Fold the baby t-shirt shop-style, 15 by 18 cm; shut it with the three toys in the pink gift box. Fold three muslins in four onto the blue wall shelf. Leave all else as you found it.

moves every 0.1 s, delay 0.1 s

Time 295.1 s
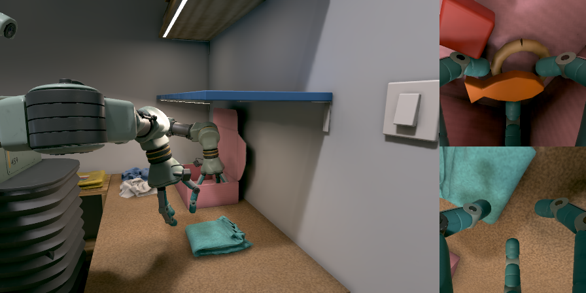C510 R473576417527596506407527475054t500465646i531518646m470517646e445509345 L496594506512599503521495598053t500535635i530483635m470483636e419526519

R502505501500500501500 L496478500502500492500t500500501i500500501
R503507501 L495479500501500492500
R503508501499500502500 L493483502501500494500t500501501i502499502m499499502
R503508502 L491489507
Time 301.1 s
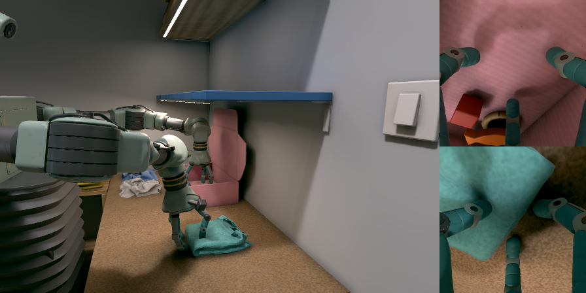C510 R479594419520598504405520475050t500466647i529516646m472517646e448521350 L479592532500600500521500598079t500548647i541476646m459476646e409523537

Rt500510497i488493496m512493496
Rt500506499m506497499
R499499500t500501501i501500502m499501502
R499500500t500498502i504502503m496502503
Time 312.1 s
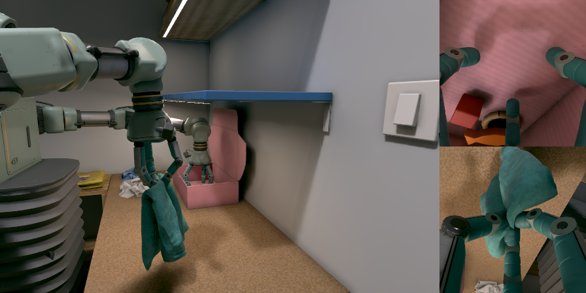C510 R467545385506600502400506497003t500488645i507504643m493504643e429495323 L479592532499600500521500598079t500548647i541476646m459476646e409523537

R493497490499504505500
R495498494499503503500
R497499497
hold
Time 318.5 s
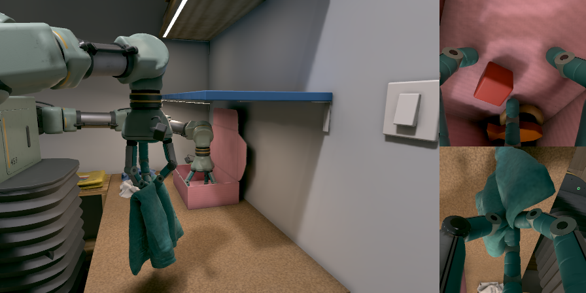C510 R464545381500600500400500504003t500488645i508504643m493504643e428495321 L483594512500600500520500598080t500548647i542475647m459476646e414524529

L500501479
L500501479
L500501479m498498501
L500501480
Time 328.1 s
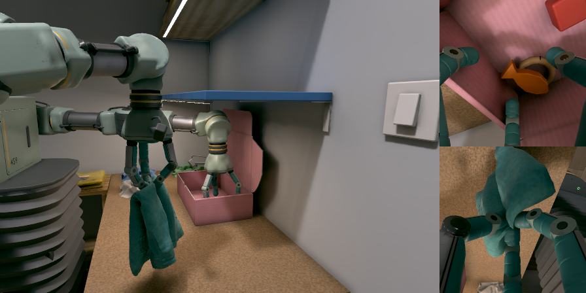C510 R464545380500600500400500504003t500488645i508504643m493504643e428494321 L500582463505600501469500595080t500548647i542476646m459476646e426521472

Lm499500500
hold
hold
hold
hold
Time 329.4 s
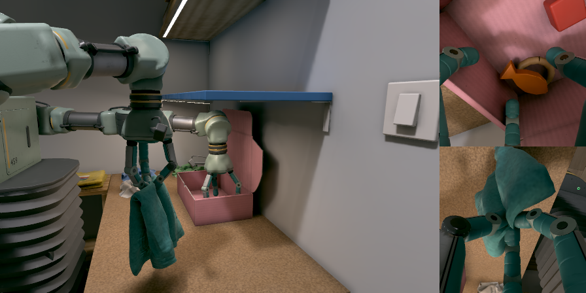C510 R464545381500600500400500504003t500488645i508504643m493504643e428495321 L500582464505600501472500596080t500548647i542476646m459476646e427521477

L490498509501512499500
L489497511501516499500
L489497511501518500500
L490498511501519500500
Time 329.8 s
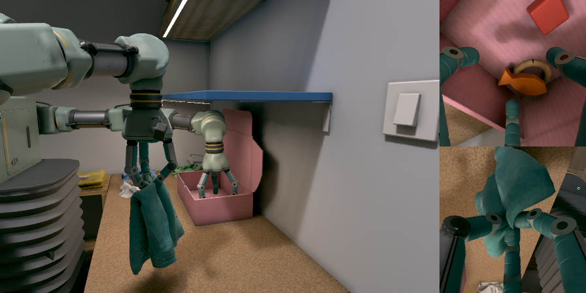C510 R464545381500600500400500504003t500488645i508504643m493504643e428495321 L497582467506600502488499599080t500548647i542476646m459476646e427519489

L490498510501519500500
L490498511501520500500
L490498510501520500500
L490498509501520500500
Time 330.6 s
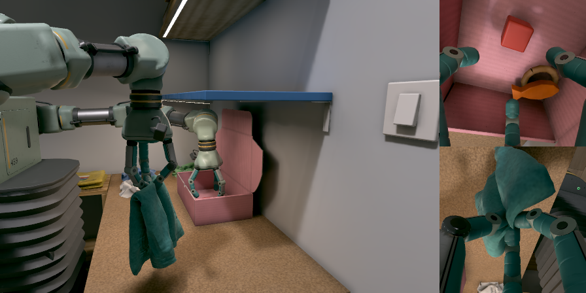C510 R464545381500600500400500504003t500488645i508504643m493504643e428495321 L491581475507600501542496591080t500548647i542476646m459476646e424517506

L491499507501520501500
L490499507501519501500
L490499506501519501500
L491498506501519501500
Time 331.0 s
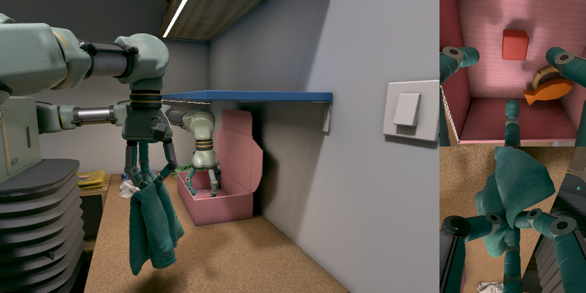C510 R464545381500600500400500504003t500488645i508504643m493504643e428495321 L489581477506600501561495579080t500548647i542476646m459476646e423516509

L492498505501520501500
L492498505501519501500
L492499505501519501500
L492499504500519501500
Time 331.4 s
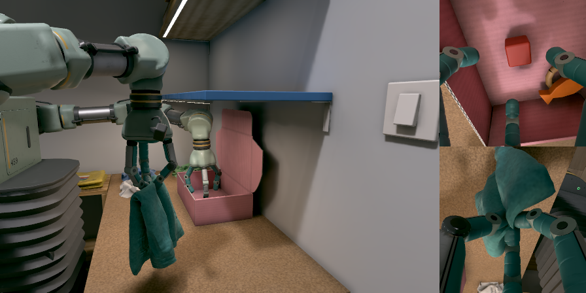C510 R464545381500600500400500504003t500488645i508504643m493504643e428495321 L486581479505600501580495560080t500548647i542476646m459476646e422514512

L492499503500519501500
L493499503500518501500
L494499503501516501500
L496499502501511501500
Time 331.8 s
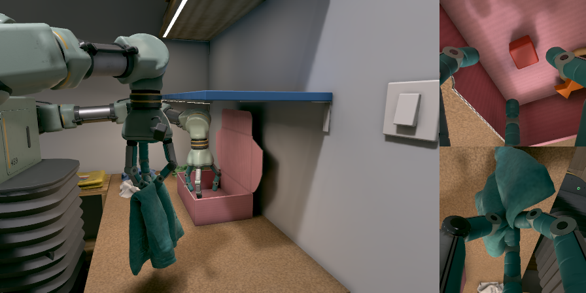C510 R464545381500600500400500504003t500488645i508504643m493504643e428495321 L484581480504600500592496539080t500548647i542476646m459476646e421514515

L497498501500507500500
hold
hold
L498499500500500500500
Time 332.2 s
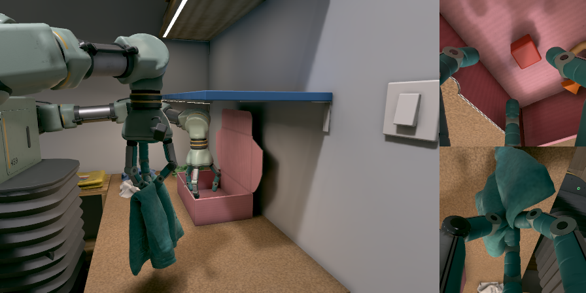C510 R464545381500600500400500504003t500488645i508504643m493504643e428495321 L483581480504600500595496531080t500548647i542476646m459476646e420513516

hold
hold
hold
L496499500
L494498500
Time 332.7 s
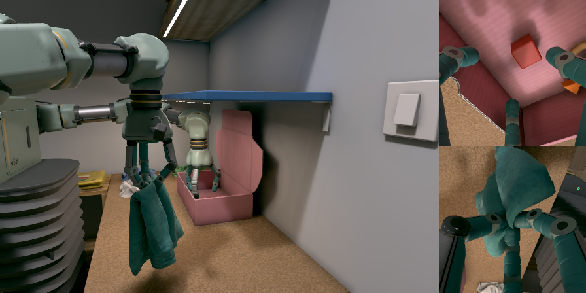C510 R464545381500600500400500504003t500488645i508504643m493504643e428495321 L483581480503600501595497531080t500548647i542476646m459476646e420513515

L493498499
L493498499
L492499498
L492499498
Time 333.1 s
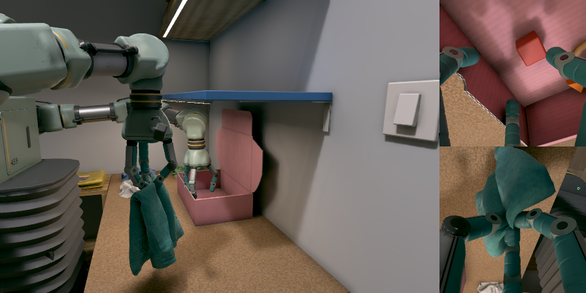C510 R464545381500600500400500504003t500488645i508504643m493504643e428495321 L481581479504600501595496531080t500548647i542476646m459476646e420513517

L492499498
L493499497m500500501
L493499497
L493499497
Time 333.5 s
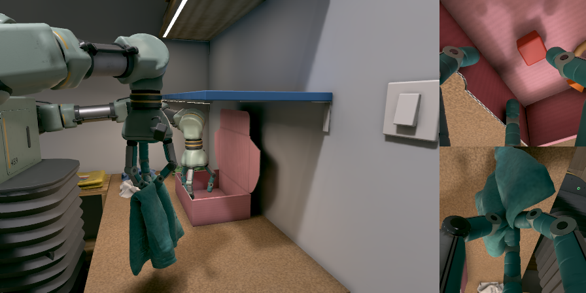C510 R464545381500600500400500504003t500488645i508504643m493504643e428495321 L479581478503600501595496531080t500548647i542476646m458476647e419513518

L493498497500500501500
L493498496
L493499496
L494499496
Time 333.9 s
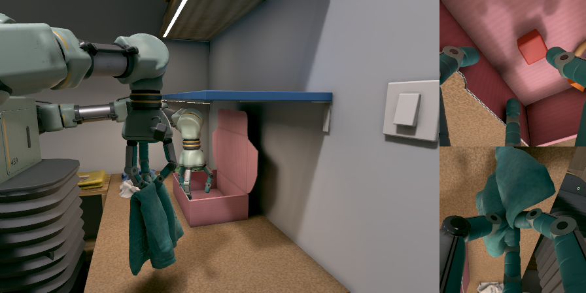C510 R464545381500600500400500504003t500488645i508504643m493504643e428495321 L477581477503600501595497531080t500548647i542476646m459477647e419512519

L494499496i499499501m500499499
L494499496
L494499496
L494498496499500501500m499498500
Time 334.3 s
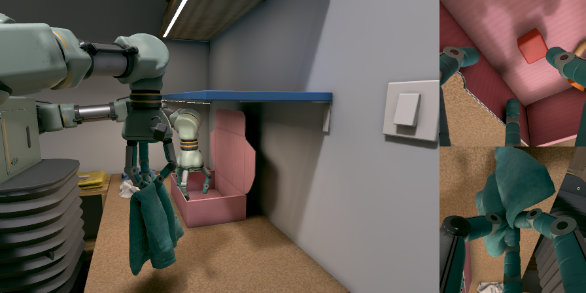C510 R464545381500600500400500504003t500488645i508504643m493504643e428495321 L475581475503600501595497531079t500548647i541476647m459477646e419512519

L494498496
L494499495i500500499m498498500
L494499495
L494499495
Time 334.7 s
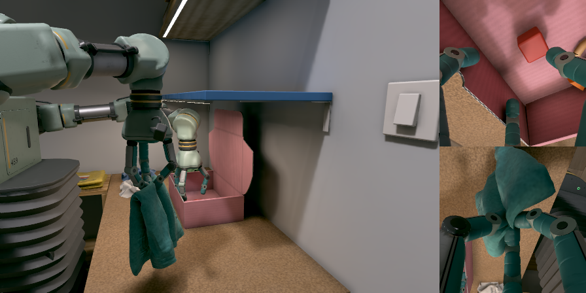C510 R464545381500600500400500504003t500488645i508504643m493504643e428495321 L473581473501600500595499531080t500548647i541476647m459476646e419512519

L494498496i501500500
L494498496500500501500
L494498496
L494499496
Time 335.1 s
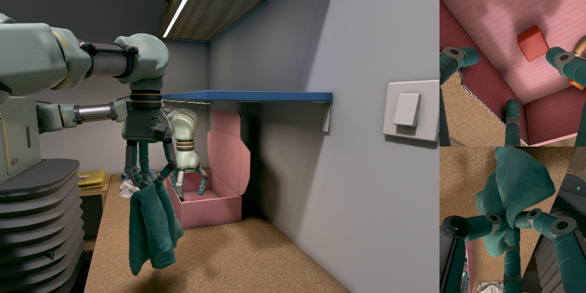C510 R464545381500600500400500504003t500488645i508504643m493504643e428495321 L471581471501600500595499531080t500548647i542476647m458476646e419512519

L494499496
L494499496
L493499496
L493499496m500499501
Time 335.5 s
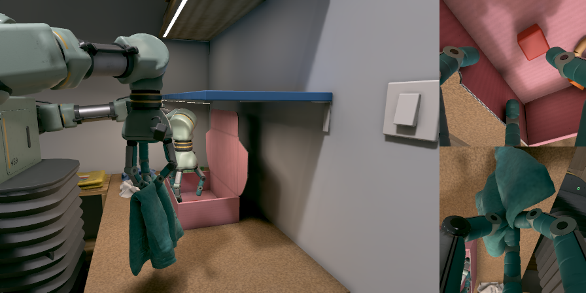C510 R464545381500600500400500504003t500488645i508504643m493504643e428495321 L470581469501600500595499531080t500548647i542476647m458476646e419512518

L493499497
L493499497
L493498497
L493498497i499499500m501500500
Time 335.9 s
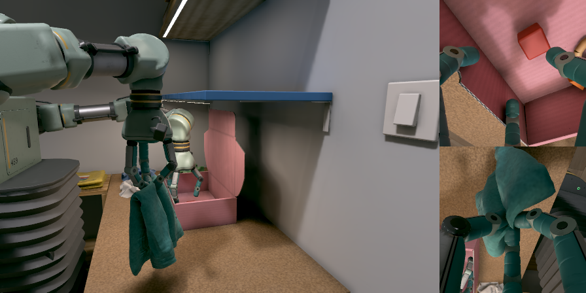C510 R464545381500600500400500504003t500488645i508504643m493504643e428495321 L468581468500600500595500531081t500548647i542476647m458475647e419512519

L493498497
L493499498
L493499498
L492499498m500500499
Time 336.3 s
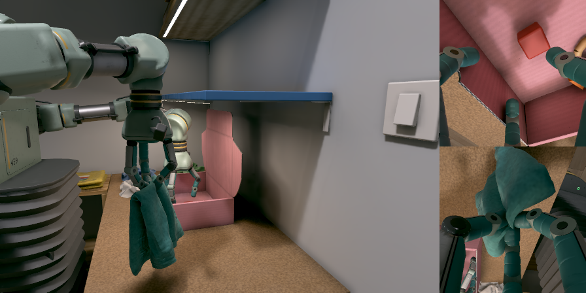C510 R464545381500600500400500504003t500488645i508504643m493504643e428495321 L465581467501600500595499531080t500548647i541476647m458476647e419512519

L492499498
L493499499500500501500m500500499
L493499498i500499500
L492499498
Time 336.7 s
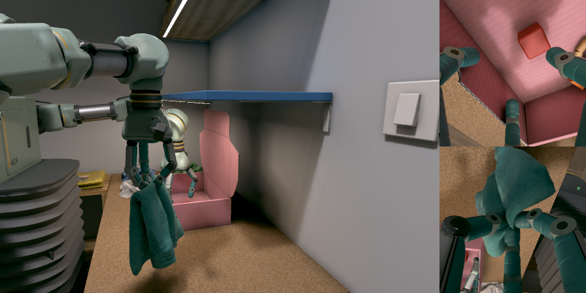C510 R464545381500600500400500504003t500488645i508504643m493504643e428495321 L463581466500600500595500531079t500548647i541476647m459476646e418512520

L492498498m499500501
L493498499
L493499498i501499500
L492499498
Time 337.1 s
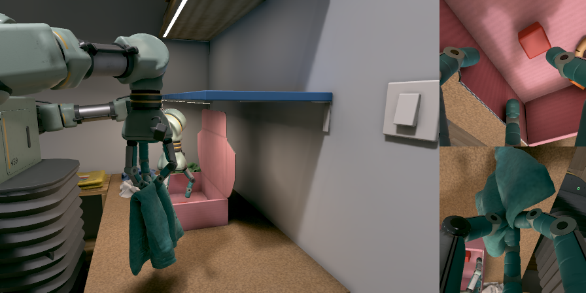C510 R464545381500600500400500504003t500488645i508504643m493504643e428495321 L461581465500600500595500531080t500548647i541476647m458476647e418511520

L492499498
L492499498
L493499498
L492499498
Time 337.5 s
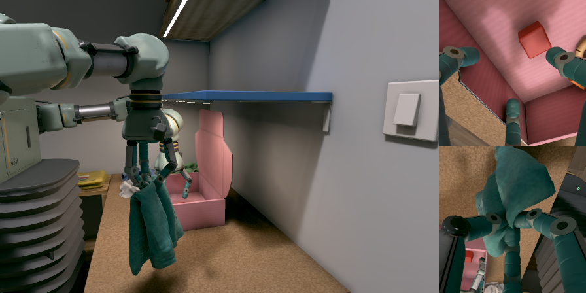C510 R464545381500600500400500504003t500488645i508504643m493504643e428495321 L459581464500600500595500531080t500548647i542476647m458476647e418511521

L492499498
L492499498
L492499499
L492499499
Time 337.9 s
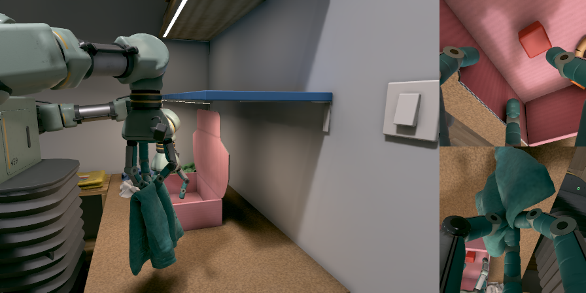C510 R464545381500600500400500504003t500488645i508504643m493504643e428495321 L456581463500600500595500531080t500548647i542476647m458476647e418511521

L493499499
L493498498
L492498498
L492498498
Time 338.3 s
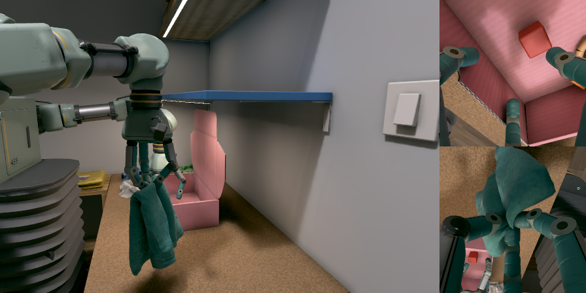C510 R464545381500600500400500504003t500488645i508504643m493504643e428495321 L454581462499600500595500530080t500548647i542476647m458476647e417511522

L493499499i500499500m500500499
L493499499
L493499499
L492499498m500499500
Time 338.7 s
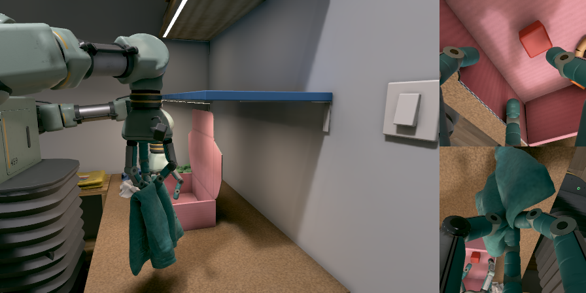C510 R464545381500600500400500504003t500488645i508504643m493504643e428495321 L451581462500600500595500531080t500548647i542476647m458477646e417511522

L492499498
L492499499
L492499499
L492499499
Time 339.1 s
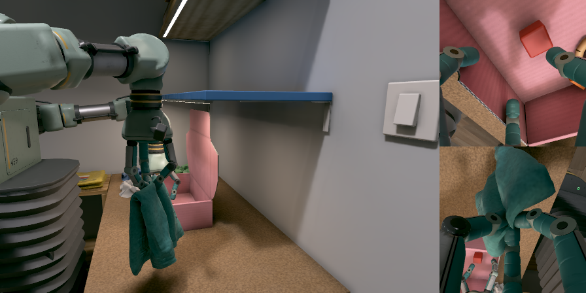C510 R464545381500600500400500504003t500488645i508504643m493504643e428495321 L449581461500600500595500531080t500548647i542476647m458476646e417512523

L492499499
L493498499
L492498498
L492499498
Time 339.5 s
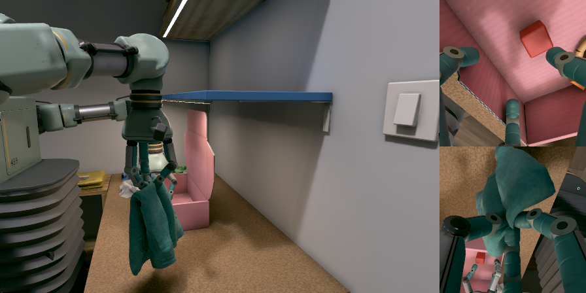C510 R464545381500600500400500504003t500488645i508504643m493504643e428495321 L447581460500600500595500531080t500548647i542476647m458476646e417512523

L492499499
L493499499
L494499500
hold
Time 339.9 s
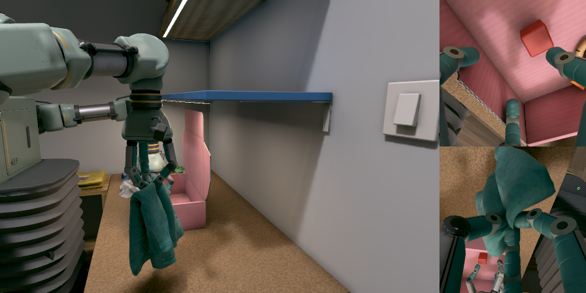C510 R464545381500600500400500504003t500488645i508504643m493504643e428495321 L444581460500600500595500531080t500548647i542476647m459476646e417512523

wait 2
L498499500
L496499499
L494499499i500498500
L492499499
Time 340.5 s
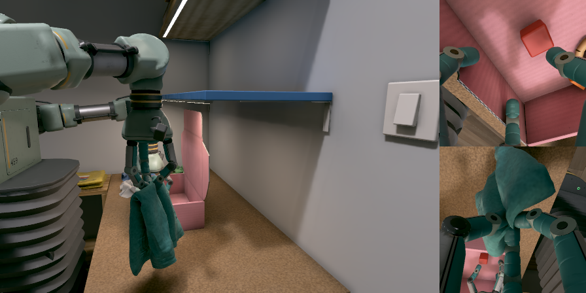C510 R464545381500600500400500504003t500488645i508504643m493504643e428495321 L443581459499600500595501531080t500548647i542476647m459476646e417512523

L492499499
L492498498
L493498498i500499500
L493499498
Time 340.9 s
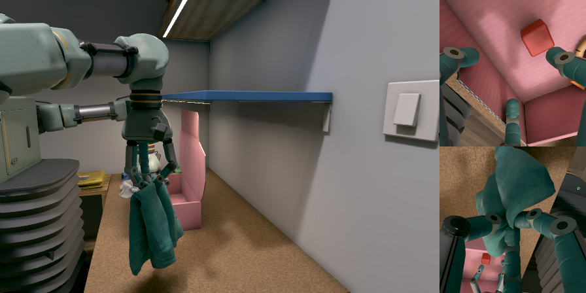C510 R464545381500600500400500504003t500488645i508504643m493504643e428495321 L441581459499600500595500531080t500548647i541475647m459476646e416512524

L493499499
L492499499
L492499499
L492499498i501500500
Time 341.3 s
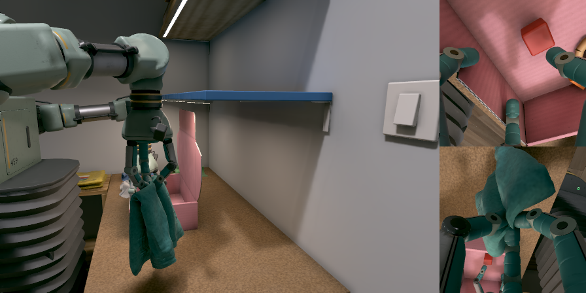C510 R464545381500600500400500504003t500488645i508504643m493504643e428495321 L438581458500600500595500531080t500548647i541475647m459476646e416512524

L493499498
L493499498
L493498499
L492498499
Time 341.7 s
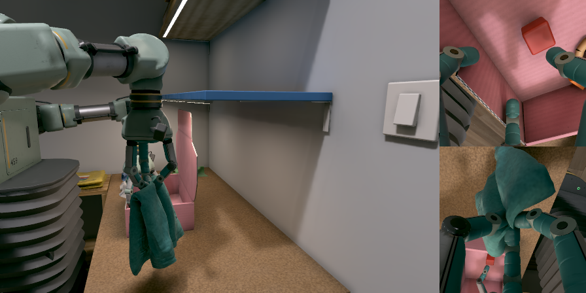C510 R464545381500600500400500504003t500488645i508504643m493504643e428495321 L436581457500600500595500531080t500548647i542476647m459476646e417512524

L492499499
L492499498
L492499498i500499500
L492499498
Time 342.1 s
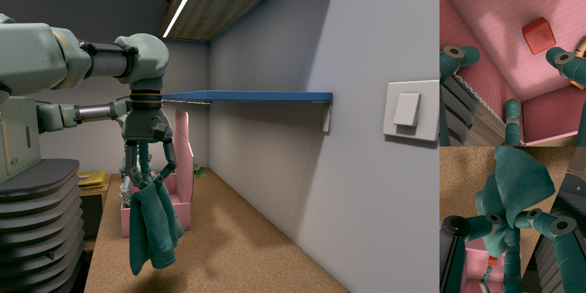C510 R464545381500600500400500504003t500488645i508504643m493504643e428495321 L434581456500600500595500531080t500548647i542477647m459476646e417512524

L492499499i499499500
L492499499
L493499499
L493499499
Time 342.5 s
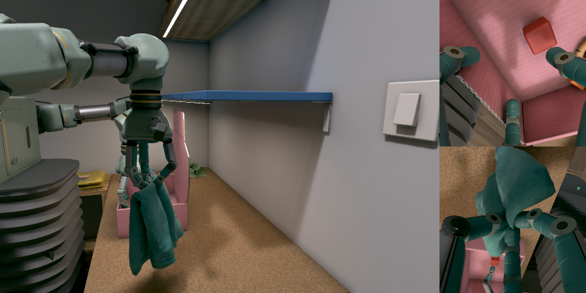C510 R464545381500600500400500504003t500488645i508504643m493504643e428495321 L431581455500600500595500531080t500548647i542477647m459476646e417512523

L493499498i500498500
L492499498
L492499498
L492499499
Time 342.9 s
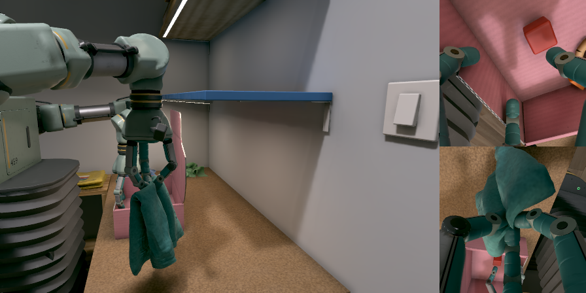C510 R464545381500600500400500504003t500488645i508504643m493504643e428495321 L429581455500600500595500531080t500548647i541476647m459476646e417513523

L492499499i500498500
L492499499
L494499499
hold
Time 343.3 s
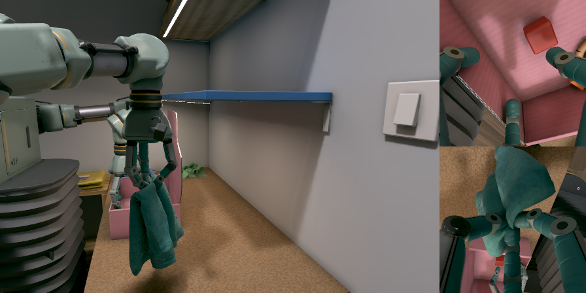C510 R464545381500600500400500504003t500488645i508504643m493504643e428495321 L427581454500600500595500531080t500548647i541476647m459476646e417513523

L498499500
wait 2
L499499502
L500499505500498499500i501498500
L500499509500496499500
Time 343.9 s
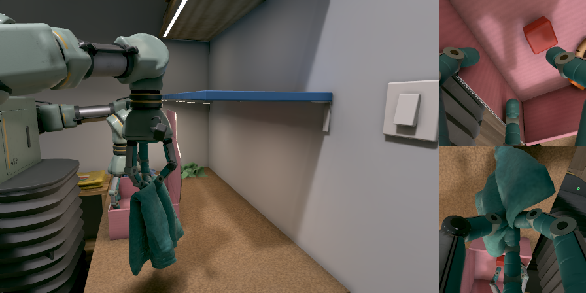C510 R464545381500600500400500504003t500488645i508504643m493504643e428495321 L426581454500600500595500531080t500548647i541475647m459476646e417513523

L501499513500494500500
L502499516499493500500i502500500
L502499518499491500500
L502499519500491500500i501501500
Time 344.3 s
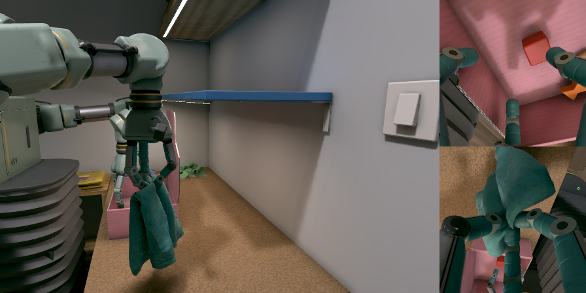C510 R464545381500600500400500504003t500488645i508504643m493504643e428495321 L427581460500600499592500540081t500548647i542475647m459476646e414513529

L502499518500491500500i500501500
L502500518500491500500
L501500517500490500500
L500500517500490500500
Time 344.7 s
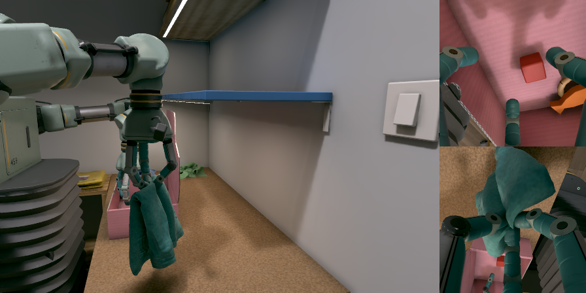C510 R464545381500600500400500504003t500488645i508504643m493504643e428495321 L428581466500600499587501549081t500548647i542475647m459476646e411514533

L500500517500490500500
L499502518500489499500
L499504519500488499500
L498507519500488500500
